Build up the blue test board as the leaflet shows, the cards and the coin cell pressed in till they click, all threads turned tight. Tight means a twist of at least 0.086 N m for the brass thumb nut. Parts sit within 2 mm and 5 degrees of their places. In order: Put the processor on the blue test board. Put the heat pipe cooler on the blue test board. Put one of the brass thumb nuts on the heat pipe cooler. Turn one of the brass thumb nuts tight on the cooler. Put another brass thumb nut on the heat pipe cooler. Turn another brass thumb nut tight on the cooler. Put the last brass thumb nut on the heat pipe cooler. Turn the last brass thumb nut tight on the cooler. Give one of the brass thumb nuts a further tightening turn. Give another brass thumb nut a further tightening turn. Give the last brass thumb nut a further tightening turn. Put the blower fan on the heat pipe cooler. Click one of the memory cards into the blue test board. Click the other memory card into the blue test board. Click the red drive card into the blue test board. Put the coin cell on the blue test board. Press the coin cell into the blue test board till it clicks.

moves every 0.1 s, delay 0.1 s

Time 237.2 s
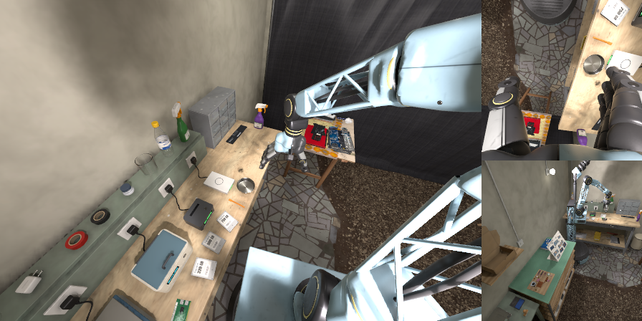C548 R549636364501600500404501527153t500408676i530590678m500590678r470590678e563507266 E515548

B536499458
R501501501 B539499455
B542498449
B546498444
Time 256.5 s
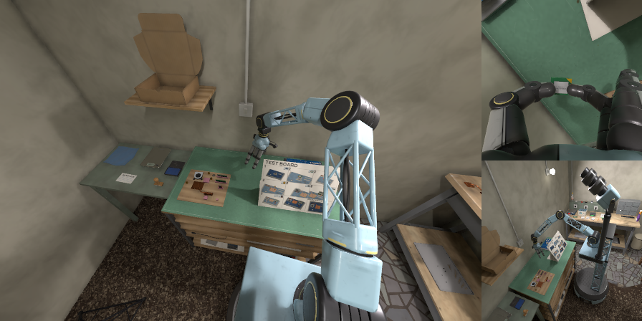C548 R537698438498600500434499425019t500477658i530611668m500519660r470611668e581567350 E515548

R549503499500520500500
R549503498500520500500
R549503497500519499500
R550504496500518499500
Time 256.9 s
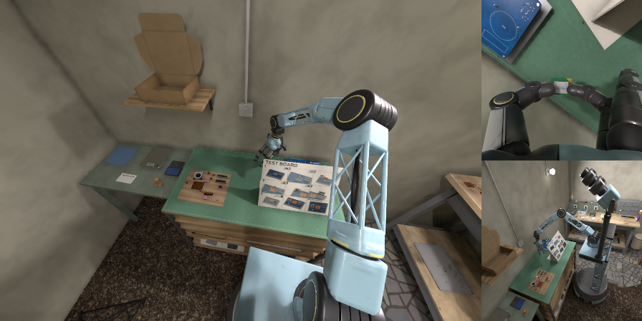C548 R557700437498600501415499447019t500477658i530611668m500519660r470611668e589565347 E515548

R549505496500518500500
R549506496500518500500
R548506495500517499500
R549507495500516499500
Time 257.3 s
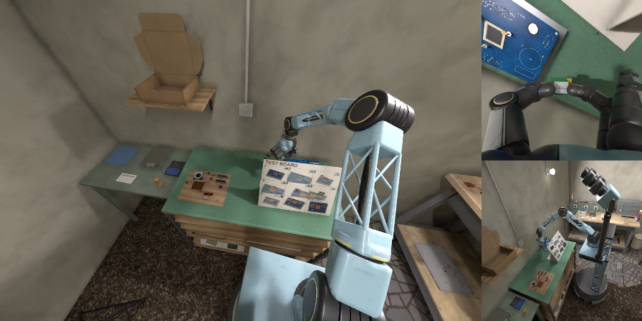C548 R577702436498600501404499471019t500477658i530611668m500519660r470611668e596564344 E515548

R548508495500516500500
R550510495500516500500
R548511495500515499500
R546512495500514499500
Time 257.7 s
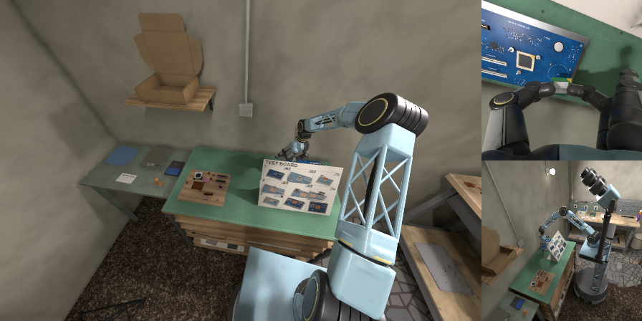C548 R596705433499600501400499494019t500477658i530611668m500519660r470611668e603565341 E515548

R538513496500511499500
R531513497500509500500
R520511498500506500500
R513510499501504500500
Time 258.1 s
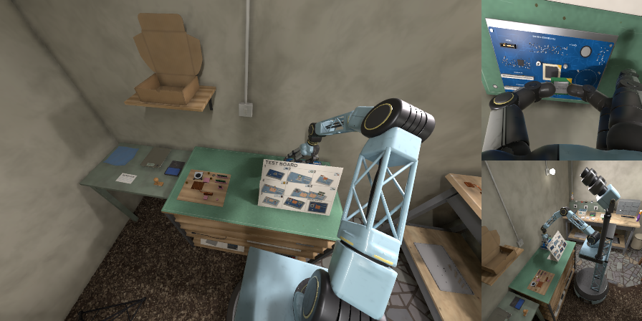C548 R612710432500600501401500510019t500477658i530611668m500519660r470611668e608569341 E515548

R507509499501502499500
R504508499
hold
hold
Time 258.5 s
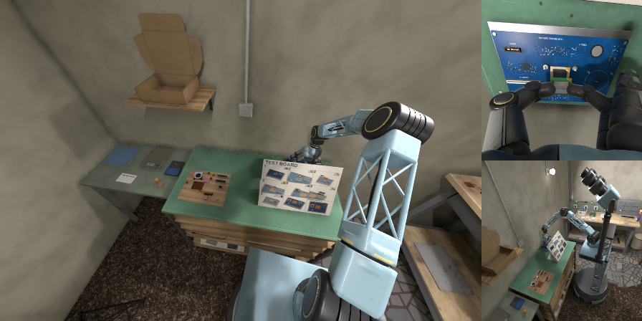C548 R616714431500600502401500514019t500477658i530611668m500519660r470611668e610571342 E515548

hold
R500500500
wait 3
R500502499499501501500
R501505497
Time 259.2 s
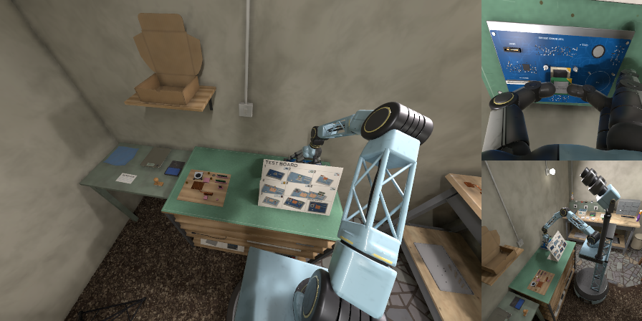C548 R616714431500600502401500514019t500477658i530611668m500519660r470611668e610571342 E515548

R501509496499501500500
R501511496499500500500
R500511498499500500500
R500508499
